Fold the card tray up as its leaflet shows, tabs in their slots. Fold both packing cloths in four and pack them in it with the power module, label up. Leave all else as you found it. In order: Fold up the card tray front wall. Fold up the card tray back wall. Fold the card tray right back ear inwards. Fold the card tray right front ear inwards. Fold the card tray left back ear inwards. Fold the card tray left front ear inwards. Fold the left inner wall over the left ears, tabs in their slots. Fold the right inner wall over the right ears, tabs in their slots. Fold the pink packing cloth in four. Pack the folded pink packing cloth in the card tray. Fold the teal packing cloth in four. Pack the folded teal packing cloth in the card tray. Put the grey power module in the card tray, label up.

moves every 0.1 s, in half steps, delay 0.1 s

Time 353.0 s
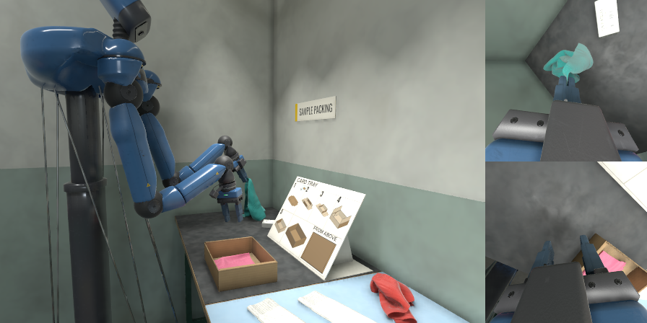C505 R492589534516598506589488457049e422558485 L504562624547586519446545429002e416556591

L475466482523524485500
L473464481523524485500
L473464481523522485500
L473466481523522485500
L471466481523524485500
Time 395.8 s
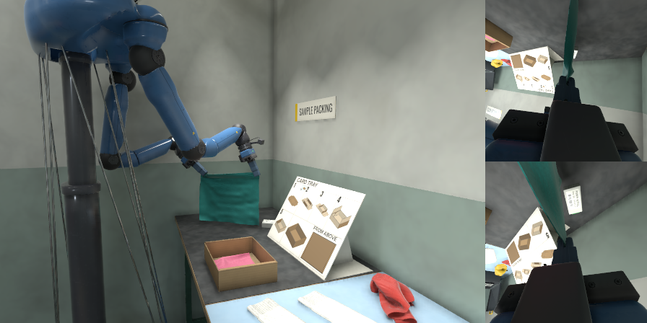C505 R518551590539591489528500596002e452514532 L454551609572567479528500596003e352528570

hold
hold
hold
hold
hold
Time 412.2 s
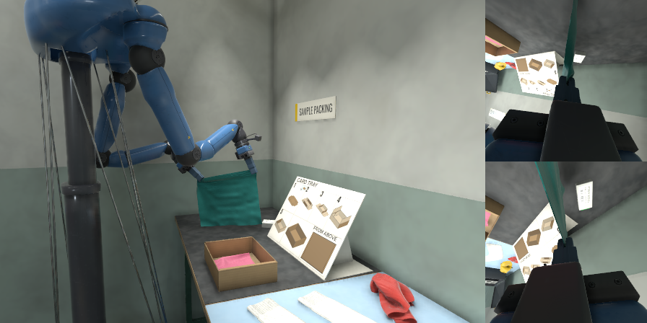C505 R514546580539591488528500596002e448519525 L451556598571567479528500596003e343525566

hold
hold
hold
hold
hold
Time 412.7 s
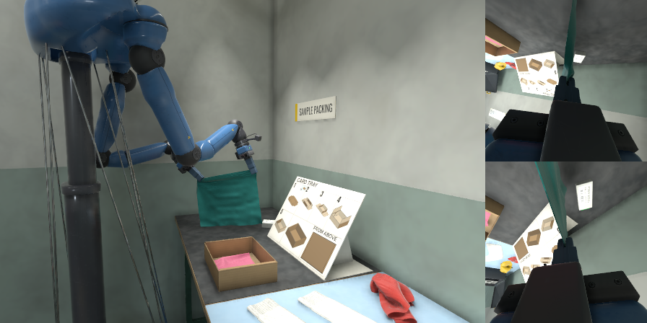C505 R514546580539591488528500596002e448519525 L451556598571567479528500596003e343525566

hold
hold
hold
hold
hold
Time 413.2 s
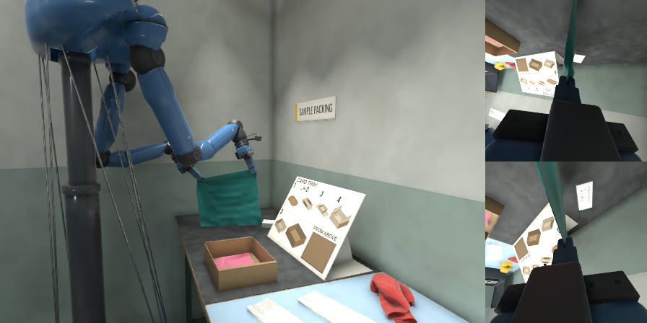C505 R514546580539591488528500596002e448519525 L451556598571567479528500596003e343525566

hold
hold
hold
hold
hold
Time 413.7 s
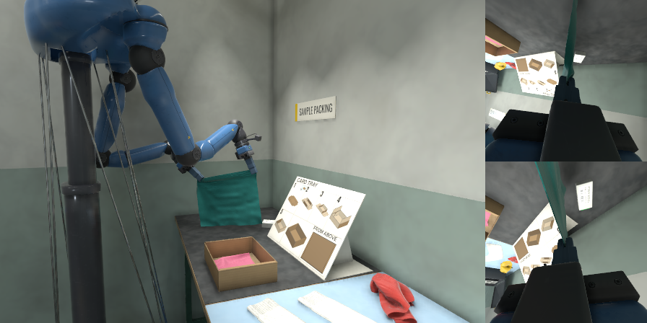C505 R514546580539591488528500596002e448519525 L451556598571567479528500596003e343525566

hold
R500512494 L497500494
R500524489 L496500490
R500528486 L497498489
R498528487 L497498489
R498528490 L497500489
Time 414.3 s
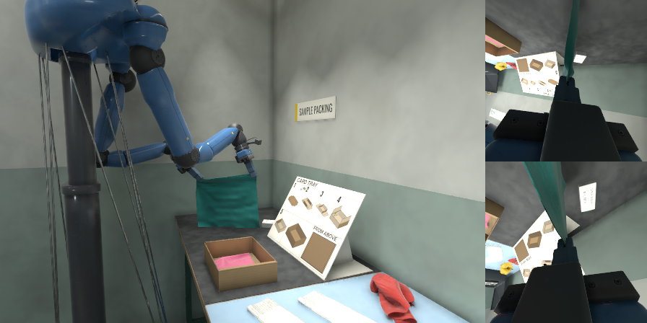C505 R514552577539591488528500596002e446521522 L450556596571567479528500596003e341525566

R498528487 L495502487
R495524482 L494508483
R492520479 L491514478
R491520475 L489516476
R491520475 L489516473
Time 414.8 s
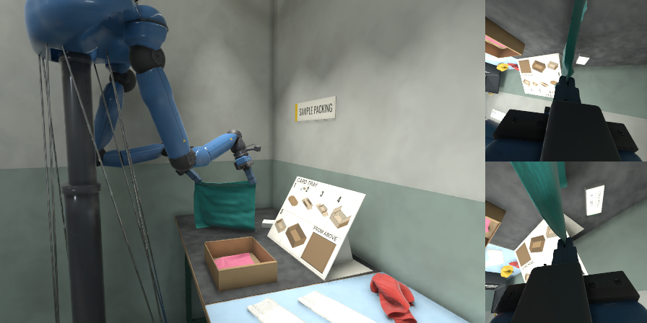C505 R513559572539591488528500596002e443523517 L448559591571567479528500596003e336523565

R491520475 L491516475
R492522473 L491520475
R491530466 L488530469
R488538461 L485540461
R485542458 L483544457
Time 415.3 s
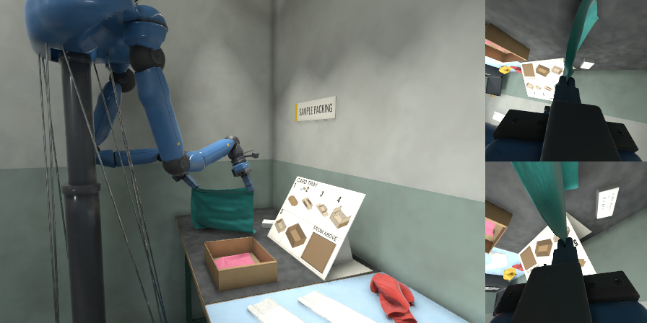C505 R510567564539591488528500596002e438527509 L445566582571567479528500596003e328520568

R485542458 L485542458
R488538461 L486540459
R491534463 L488536464
R489532465 L489534465
R491532466 L489534468
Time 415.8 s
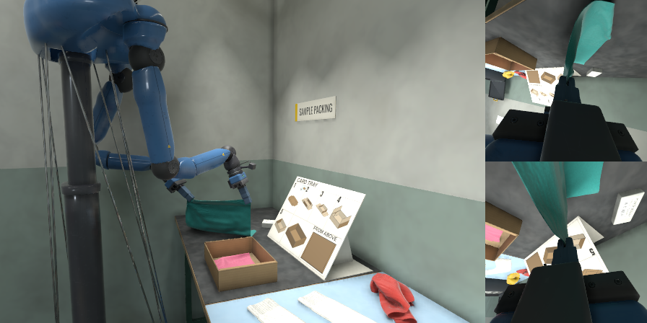C505 R507576554539591488528500596002e432529501 L442576572572567479528500596003e323519576

R495518479 L492520479
hold
R500500500
hold
hold
hold
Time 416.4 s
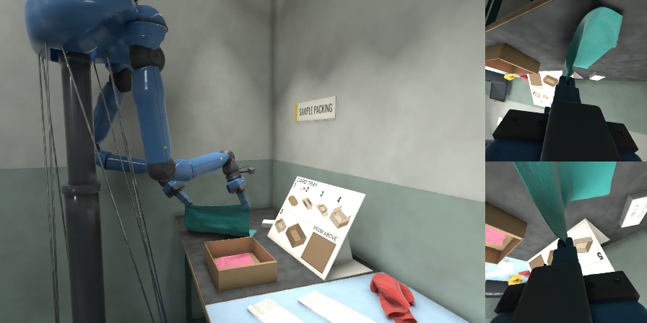C505 R506580550539591488528500596002e430529497 L441580569571567479528500596003e322519582

hold
R500512500 L500512503
R500524503 L500524503
R500528503 L500528503
R502526504 L502528504
R505522513 L503524511499500501500
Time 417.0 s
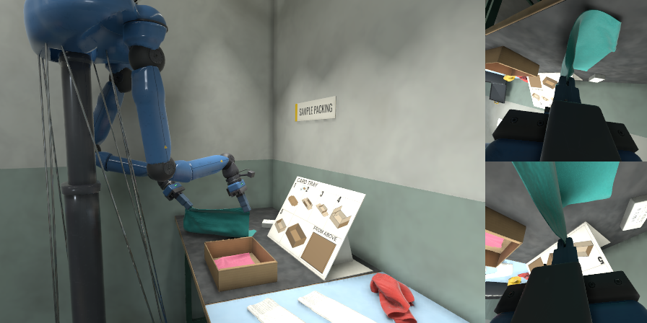C505 R506585551539591488528501596002e430529498 L441585569571567479528500596003e324520581

R508520521497500500500 L506518520496500502500
R508520524496500502500 L506518525496500502500
R508518524496500502500 L506520525496500502500
R508518524496498502500 L506518525496500502500
R508518524496498502500 L505518524496500502500
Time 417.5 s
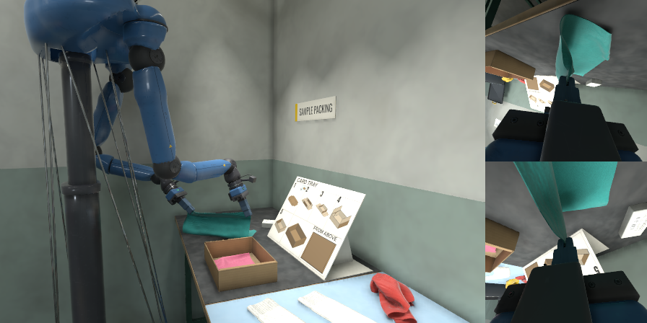C505 R508591556538591485528504596002e435528505 L443591575571567477528504596003e329522573

R506520522494500500500 L505522524496500502500
R506522525493500502500 L506524525493500502500
R506524525493500502500 L506524525492500503500
R508524524493500502500 L506524525493498504500
R508524524493500502500 L506524525494498503500
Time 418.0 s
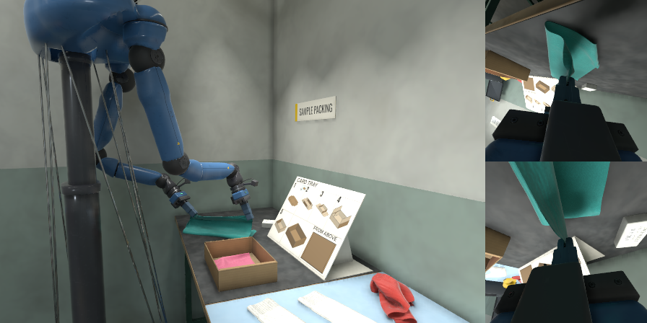C505 R509597563537591480528510596002e441524514 L445597582570566473528510596003e338525569

R508524524494500503500 L506524522493500502500
R505526521492500503500 L505528521492500503500
R505530518492500503500 L503530517492500503500
R506530517492500503500 L503530517492500503500
R505528515493500502500 L505528515493500504500
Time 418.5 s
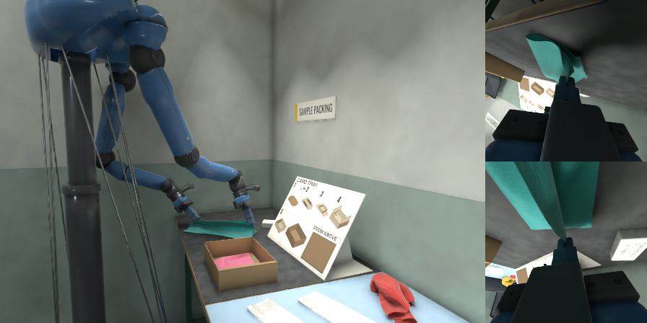C505 R511605569534590473527518594002e450517528 L446605587569565468527518595003e348527570

R502516510 L502518510
L500504503499500501500
L499498499
hold
hold
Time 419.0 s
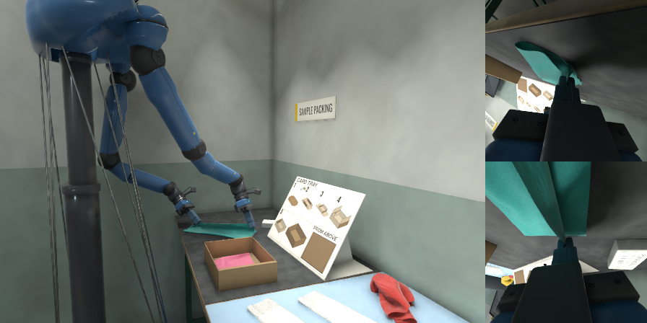C505 R512608571534589471527520594002e452514532 L447608589567566466527521594003e350528571

hold
hold
hold
hold
R501504501 L500502503
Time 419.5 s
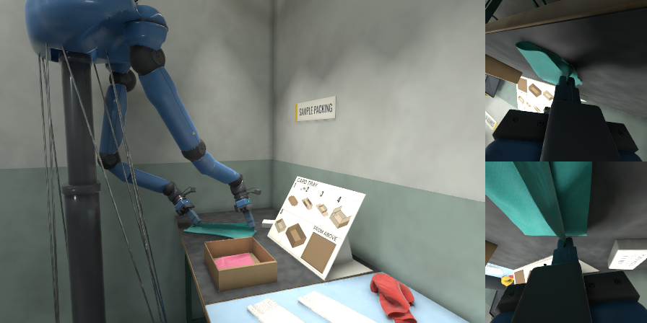C505 R512608571534589471527520594002e452514532 L447608589567566466527521594003e350528571

R503510506 L500506506
R503512508 L502508507
R502510507500500500510 L503506508500500500510
R500506506500500500506 L502504507501500499506
R500500503504500498511 L499502504504500498511
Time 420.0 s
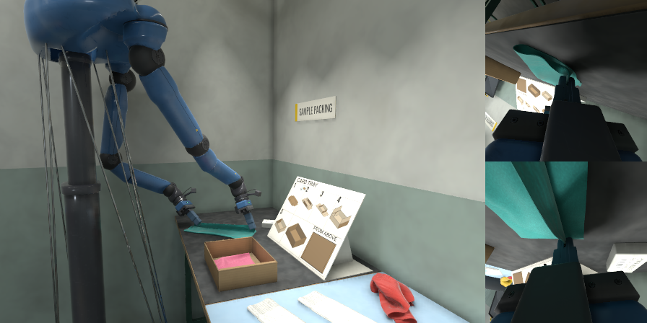C505 R512610572534589471527520594002e456510536 L448609591568565466527521594003e352528572

R500498503507500498500 L499500501507500498500
R499500499506500500509 L500498500507500498512
R501498501506500497500 L500498503506500500500
R500500503506500497520 L502500504507500498514
R502500504508500497500 L501500501508500497500
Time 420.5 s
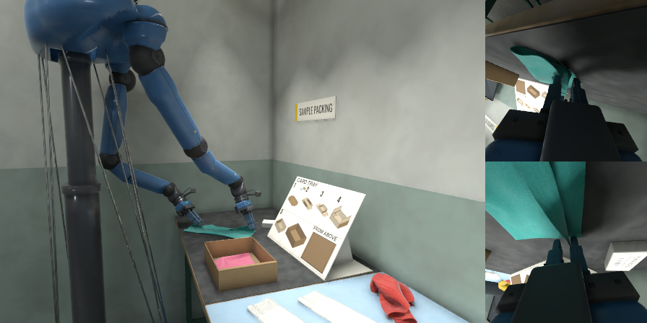C505 R512610573536590476528515595027e453514532 L448609592569566470527515595027e351528572

R500500500510500498510 L500498500508500497510
R500500497511500497500 L499498499511500497500
R500498497513500495510 L499498499513500495510
R499498499511500497500 L499498499511500497500
R500498500511498497500 L500498500511500497500
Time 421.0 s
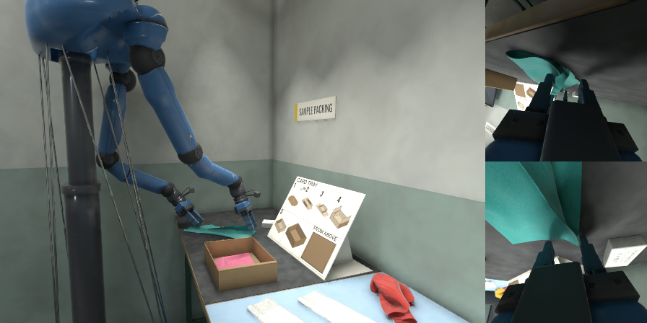C505 R512610573538591485528504596050e448519524 L448609592571567477528504596050e348527571

hold
L500500500
hold
hold
hold
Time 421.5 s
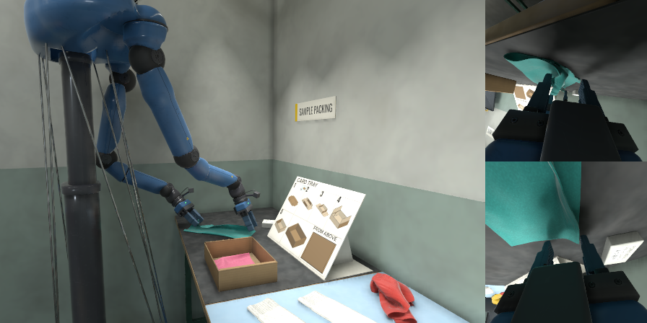C505 R513610573539591489527500596050e447520522 L448609592572567479528500596050e347527571

R494484497 L502498507503500500500
R490470496 L506496514504500498500
R490466496 L508494518504500498500
R490466496500504500500 L506496520504500498500
R487478493504516501500 L506498520504500498500
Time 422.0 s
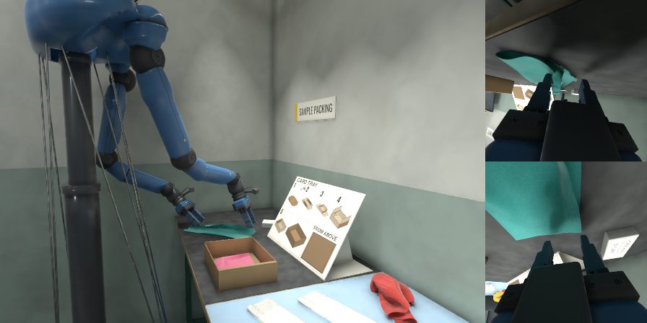C505 R511604572539591489528500596050e443523518 L449608595572567481528497596050e348527571

R481490491507526504503 L506500520504500498500
R479494491509532505500 L506500520506500500500
R479492491509534505500 L505500518
R479494491509534505500 L503500517504500498500
R479494491509534505500 L502500518504500498500
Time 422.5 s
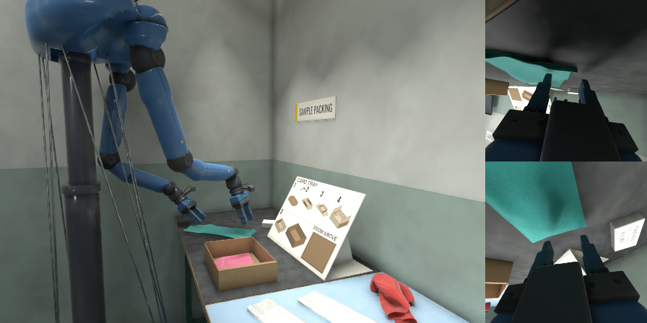C505 R505601570532594486552495585050e442524516 L450608600573567484528493596050e351528571

R477494492509534505500 L502502516503500500500
R477494492509532505504 L502502516503500500500
R477492492509532505500 L502504516
R479492491509534505500 L502504516
R479494491509534505500 L500504514501500499500
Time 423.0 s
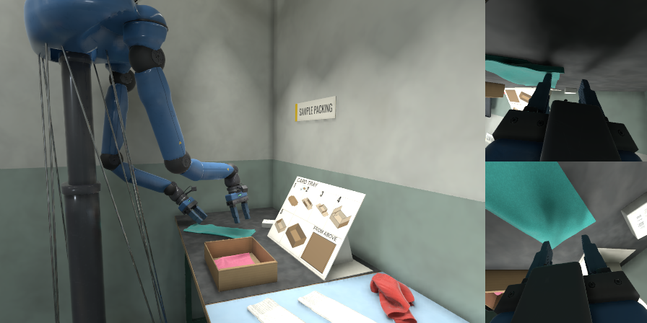C505 R500599568524596485575492566054e440525514 L451609604573567485528491596050e353528572

R477494492509532505500 L500502514
R477494492509532505500 L502502518
R477494492507534504503 L503502520
R477494492509534505500 L503502520
R479492493509532505504 L503498520
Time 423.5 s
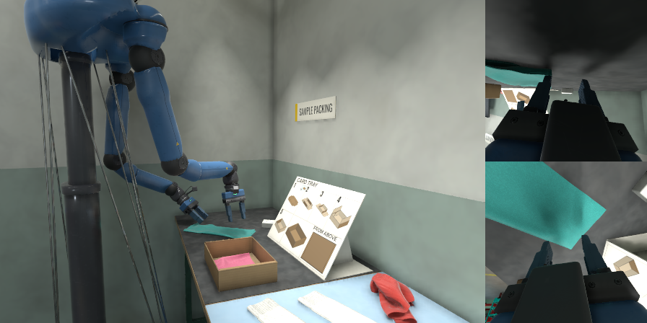C505 R493597566514598487593491535054e437526509 L451610609573566485528490595050e357529574

R479492493509532505500 L505484515499500501500
R477494492509532505500 L507472510496500502500
R477494492509532505500 L509466508494500503500
R479492493509534505500 L509468508494500503500
R479492493509534505500 L506480506
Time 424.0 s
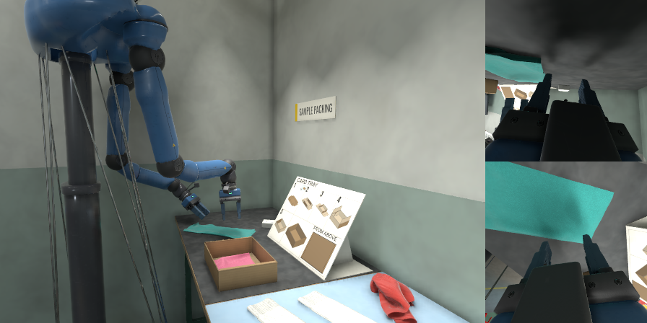C505 R487596564506600493600495503058e434528505 L453604613572567483528493596050e358529575

R479494493509532505500
R479494493509532505503 L501498499499500499500
R480492495507530504500
R487496496504518501500
R496498499501506501500
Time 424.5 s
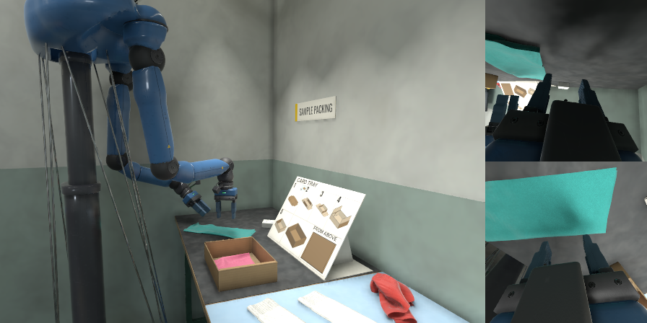C505 R481594562500600499597499475059e431529500 L454602613572567482528495596050e358529575

R500500500
hold
hold
hold
hold
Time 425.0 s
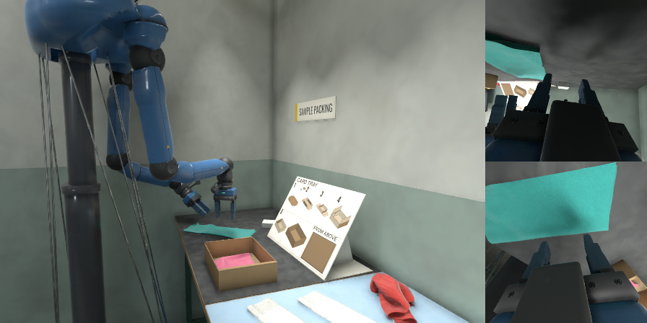C505 R481594562500600500596500472061e431529500 L454603613572567482528495596050e358529575

R497500500 L503496500514512502500
R494502503 L507494498530524503500
R493504502500502500500 L511492497535532503500
R493504502 L511492497537536505500
R493504502 L511490497540542505500
